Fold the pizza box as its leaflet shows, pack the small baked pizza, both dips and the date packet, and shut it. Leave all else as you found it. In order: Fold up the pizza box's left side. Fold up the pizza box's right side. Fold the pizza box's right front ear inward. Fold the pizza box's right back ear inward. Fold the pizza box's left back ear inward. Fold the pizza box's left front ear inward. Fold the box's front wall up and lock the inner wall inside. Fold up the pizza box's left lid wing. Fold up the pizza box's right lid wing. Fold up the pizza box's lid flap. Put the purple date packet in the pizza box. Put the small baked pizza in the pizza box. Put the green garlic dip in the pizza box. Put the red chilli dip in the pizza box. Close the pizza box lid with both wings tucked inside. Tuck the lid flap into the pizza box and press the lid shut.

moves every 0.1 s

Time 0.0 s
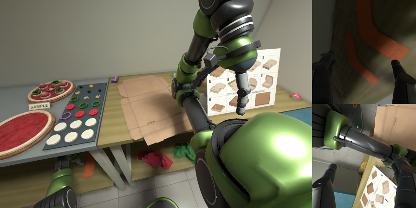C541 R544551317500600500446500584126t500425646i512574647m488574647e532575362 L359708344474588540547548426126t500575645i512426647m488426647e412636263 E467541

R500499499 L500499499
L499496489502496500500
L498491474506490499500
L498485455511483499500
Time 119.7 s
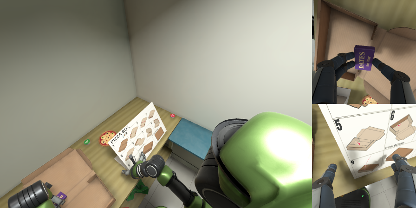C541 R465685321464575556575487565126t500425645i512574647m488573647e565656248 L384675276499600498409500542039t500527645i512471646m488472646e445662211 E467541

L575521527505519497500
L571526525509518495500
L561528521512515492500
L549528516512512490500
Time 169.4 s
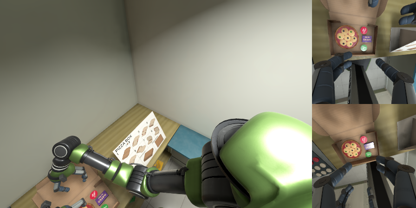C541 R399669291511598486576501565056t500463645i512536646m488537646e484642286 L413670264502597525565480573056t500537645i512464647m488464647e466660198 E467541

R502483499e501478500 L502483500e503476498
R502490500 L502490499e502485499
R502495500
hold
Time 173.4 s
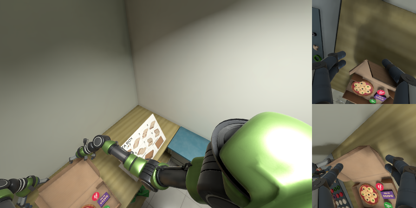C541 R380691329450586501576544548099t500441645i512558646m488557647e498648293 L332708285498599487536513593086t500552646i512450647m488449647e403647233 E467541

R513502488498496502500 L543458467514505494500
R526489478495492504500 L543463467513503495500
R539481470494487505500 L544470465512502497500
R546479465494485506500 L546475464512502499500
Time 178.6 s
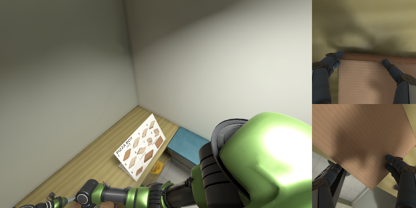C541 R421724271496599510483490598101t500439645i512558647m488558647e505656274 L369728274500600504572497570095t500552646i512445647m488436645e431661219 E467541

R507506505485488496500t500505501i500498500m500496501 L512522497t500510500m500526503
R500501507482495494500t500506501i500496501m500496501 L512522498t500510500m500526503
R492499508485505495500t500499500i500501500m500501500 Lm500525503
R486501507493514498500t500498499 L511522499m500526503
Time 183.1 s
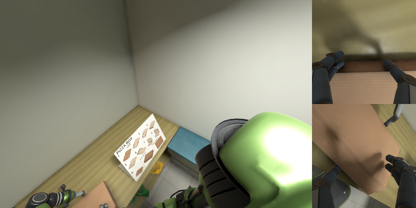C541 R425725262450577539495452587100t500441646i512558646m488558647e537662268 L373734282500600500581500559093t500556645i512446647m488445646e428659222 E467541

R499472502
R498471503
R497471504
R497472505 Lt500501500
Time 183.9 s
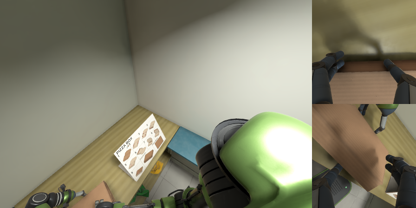C541 R424708264456583534492459591100t500441646i512558646m488558647e533662268 L373734282500600500581500559094t500556646i512446647m488445646e428659222 E467541

R505482510472501475500
R499484517470501474500
R494489521472501475500
R494493517481500483500
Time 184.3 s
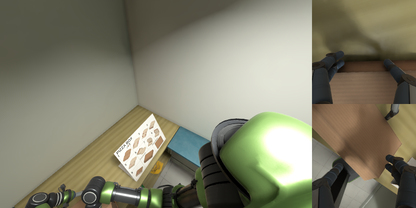C541 R425704268483598504487494599100t500441646i512558646m488558647e517659272 L373734282500600500581500559094t500556646i512446647m488445646e428659222 E467541

R497496510490500491500
hold
hold
hold
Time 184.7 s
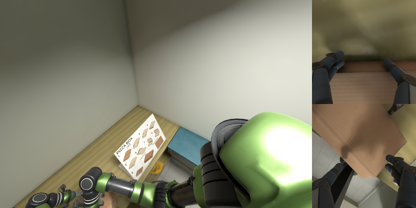C541 R424703270491599495487504599100t500441646i512558646m488558647e512658274 L374734281500600500581500559094t500556645i512446647m488445646e429659222 E467541

hold
R499516502495497497500 L501499499t500499500
R498530504492495494500 L501498498
R497531501494496495500
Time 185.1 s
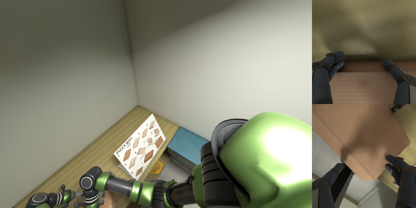C541 R424708270494599490484509598100t500441646i512558646m488558647e509657275 L373734281500600500581500559094t500556645i512446647m488445646e428659222 E467541

R495521496500500498500 L502499498
R493513491505502499500 L503498497
R490510489508504499500 L504498497
R489510491510507498500 L505498497
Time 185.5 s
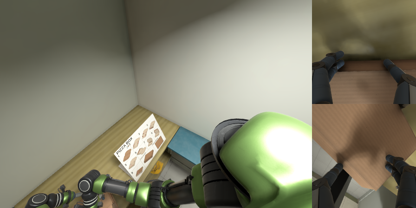C541 R421714268497600493485507599101t500440646i512558646m488559647e505655274 L374733280500600500581500559093t500556646i512446647m488445646e429660221 E467541

R488510495511511499500 L506499497
R488511498511514500500t500501500 L505499498500501500500t500501500
R489511500510514501500t500502500
R492508500507511502500t500503500 Lt500502500m500501501
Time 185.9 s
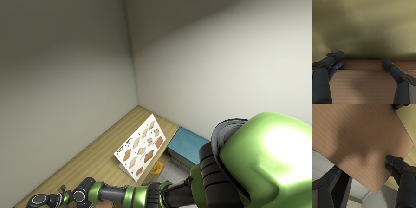C541 R417718267499600505498495600103t500438645i512558646m488558647e504655273 L374733280500600501581500558094t500555646i512446647m488442646e430660221 E467541

Rt500505500
Lm500505501
R498499501t500506501 Lm500507501
R498499501501502501500 Lt500502499m500508501
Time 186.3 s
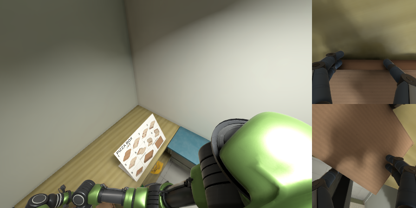C541 R417719267498600508502492600103t500438644i512558646m488558647e504655272 L374733281500600501582500558095t500555646i512446647m488441646e429660221 E467541

Rt500506502 Lm500508501
R500502500502503501500t500507502 Lm500509501
R504508499504506500500 Lt500502500m500510501
R506513497504504500500t500507502 Lm500510501
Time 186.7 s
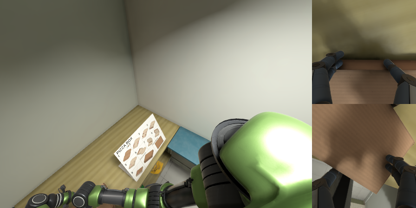C541 R417721267499599510504490599101t500440645i512558646m488558647e505655272 L374733280500600501582500558095t500556645i512446647m488442646e430660221 E467541

R506515496501498500500 Lt500502500m500510501
R505512497495492500500 Lm500510501
R505509497490487500500t500506501 L503500500m500509501
R503505500484490499500m500495501 L502500501
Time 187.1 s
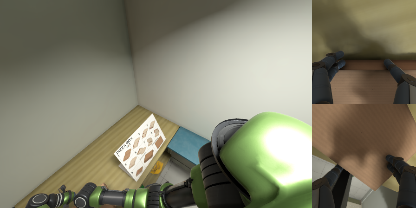C541 R419725266499600506494494600099t500444646i512558646m488562646e504655272 L374733281500600500581500558093t500557645i512446647m488449647e430660222 E467541

R499501504481497498500m500494501
R493499507484506499500t500501500m500493502 L501499501m500502501
R488501508494515500500t500497499i500499500 Lt500499500m500500501
R488503506504515500500t500495499m500495501 L500499501m500497500
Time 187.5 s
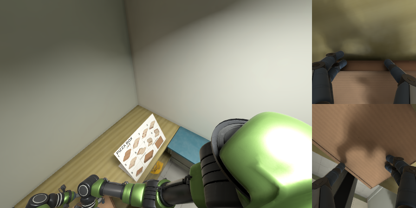C541 R416725267500600493502507600096t500445646i512558646m488557647e500653275 L375733281500600500581500558092t500557645i512446647m488451648e430660221 E467541

R493506502511509500500 L500499501m500495499
R498506500511502500500 L500499501m500495499
L500499501m500496499
R501502500m500501500
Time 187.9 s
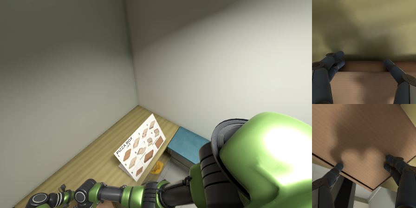C541 R415726268500600503507497600098t500441646i512558646m488555647e500653274 L374733281500600500581500558094t500556645i512446647m488446647e429660222 E467541

Rm500503500
R501501500501500500500
hold
hold
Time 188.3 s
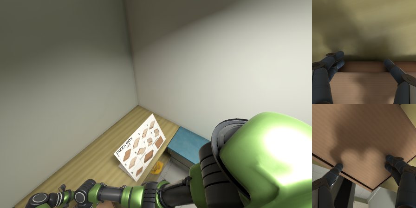C541 R414727268500600504506496600100t500441645i512558646m488557647e500653273 L374733281500600500581500558094t500556645i512446647m488445646e429660222 E467541

R502494500 L498497502
R502487500 L495492504
R502473500 L491476503
R503461500 L489459499
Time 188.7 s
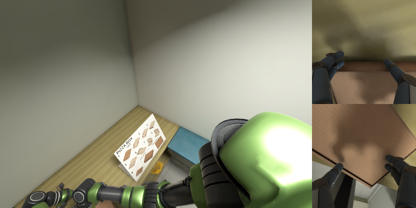C541 R415721268500600504506496600099t500441646i512558646m488558647e501654273 L372729282500600500581500558094t500556645i512446647m488445646e428659223 E467541

R506454499 L487445491
R508455497 L487442484
R507468497 L490457485
hold
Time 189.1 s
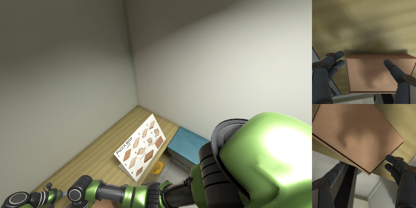C541 R416708267500600504506496600099t500441646i512558646m488558647e503655273 L367712278500600501581500559094t500556645i512446647m488445646e427659222 E467541

hold
hold
hold
L502499500
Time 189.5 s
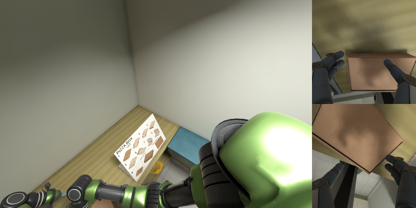C541 R417707267500600504506496600099t500441646i512558646m488558647e504655273 L367711278500600500581500559094t500556645i512446647m488445646e427659222 E467541

E506500
E523501
E550502
E581503
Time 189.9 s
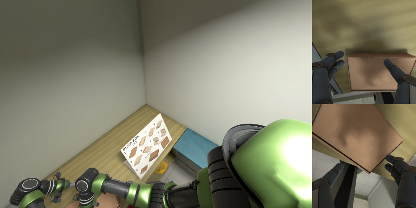C542 R422707278501600504519496598099t500441646i512558646m488558647e509655272 L374711294500600500588500548094t500556645i512446647m488445646e426659231 E475542

E610504
E633505
E650506
E660506
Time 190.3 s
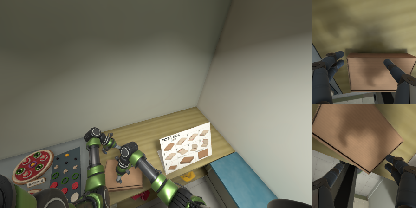C543 R461707312503600503570496572099t500441646i512558646m488558647e531654260 L431711352500600500600500492094t500556645i512446647m488445646e440658271 E508543

E662506
E656506
E642505
E621505
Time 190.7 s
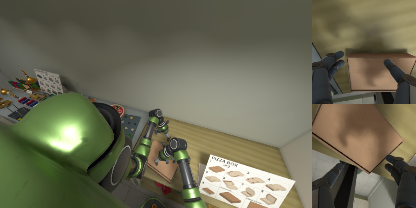C544 R521706318504600500599496513099t500441646i512558646m488558647e544654234 L522710369500600500573500432094t500556645i512446647m488445646e479658300 E546544

E593504
E561502
hold
hold
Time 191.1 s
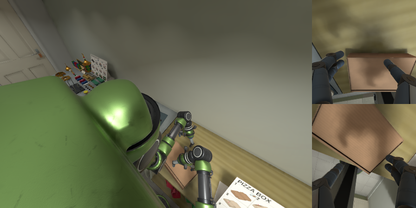C545 R544706309504600499599496486099t500441646i512558646m488558647e543653222 L558710358500600500552500415094t500556645i512446647m488445646e498658303 E562545

hold
hold
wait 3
B499501500
B497506500
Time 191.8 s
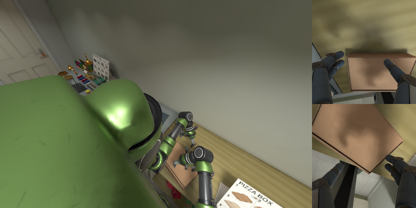C545 R545706309504600499599496485099t500441646i512558646m488558647e543653222 L559710357500600500552500414094t500556645i512446647m488445646e498658303 E562545

B495513500
B492519499
B488525499
B486532499
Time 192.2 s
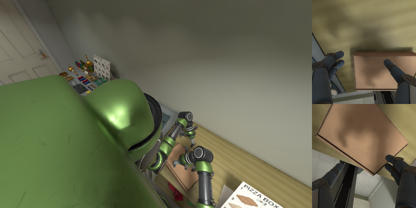C545 R544706309504600499599496485099t500441646i512558646m488558647e542653222 L559710358500600500552500414094t500556645i512446647m488445646e497658303 E562545

B484538498
B481542498
B479546498
B478551498
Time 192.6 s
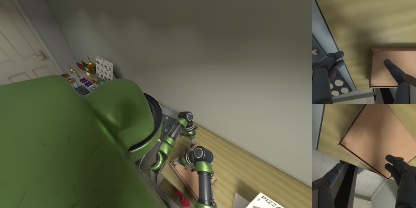C545 R544706309504600499599496485099t500441646i512558646m488558647e543653222 L559710357500600500552500414094t500556645i512446647m488445646e498658303 E562545

B476555498
B474557498
B474559498
B473561498
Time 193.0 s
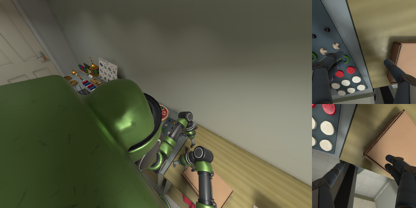C545 R545706309504600499599496485099t500441646i512558646m488558647e543653222 L559710357500600500552500414094t500556645i512446647m488445646e498658303 E562545

B473562498
B473562497
B473561497
B473560498
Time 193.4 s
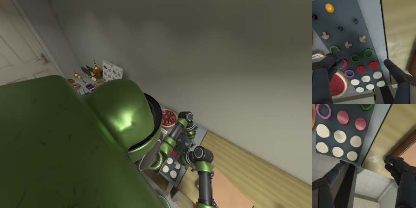C545 R545706309504600499599496485099t500441646i512558646m488558647e543653222 L560710357500600500552500414094t500556645i512446647m488445646e499658303 E562545

B474558498
B476555498
B477552498
B478548498
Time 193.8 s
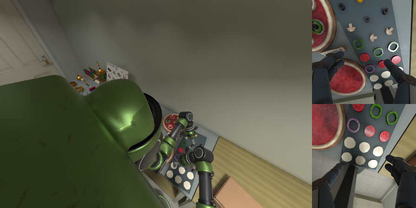C545 R545706309504600499599496485099t500441646i512558646m488558647e544653221 L560710357501600500552500414094t500556645i512446647m488445646e499658302 E562545

B480544498
B483539499
B486533499
B488527499
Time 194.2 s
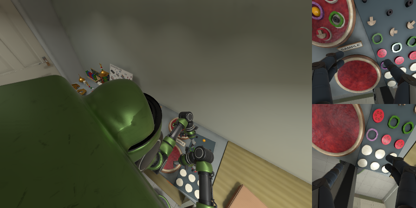C545 R546706308504600499599496485099t500441646i512558646m488558647e544653221 L560710357501600500552499414094t500556645i512446647m488445646e500658302 E562545

B490521499
B493515499
B497508500
hold
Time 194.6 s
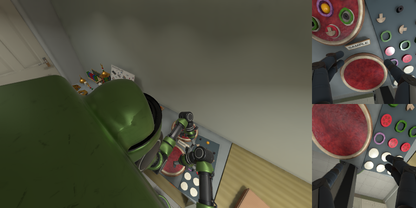C545 R546706308504600499599496485099t500441646i512558646m488558647e544653221 L560710357501600500552500414094t500556645i512446647m488445646e500658302 E562545

hold
R503498491 L504501504503490504500
R505497484 L505504510506480509500
R506497479 L506506515508472512500
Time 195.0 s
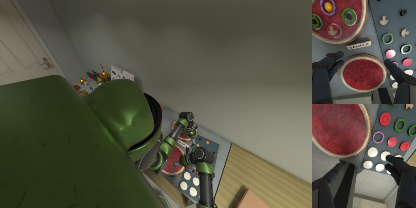C545 R545706307504600499599496485099t500441646i512558646m488558647e543654220 L560711359496600502559504420094t500556645i512446647m488445646e499658303 E562545

R506497477 L507507515508469513500
R508497475 L509509512509469513500
R509497473 L510513509509469513500
R510497473 L510515506509469513500
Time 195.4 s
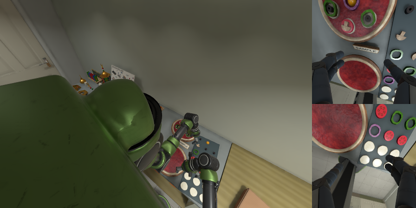C545 R549705299504600500599496485099t500441646i512558646m488558647e543657213 L563714364478597507582522447094t500556645i512446647m488445646e503657304 E562545

R510497472 L510518505509469513500
R510496471 L508526501509470513500
R510496471 L507534498509472512500
R507497478 L504536496506480509500
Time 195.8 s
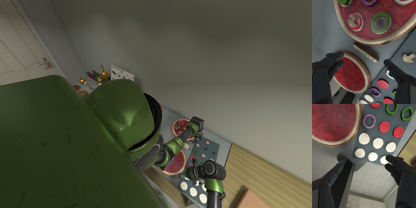C545 R552704290504600500599496485099t500441646i512558646m488558647e542659205 L565723365460592505590540482094t500556645i512446647m488445646e509655306 E562545

L502532496504489504500
L501522496
L502512496
L505504496
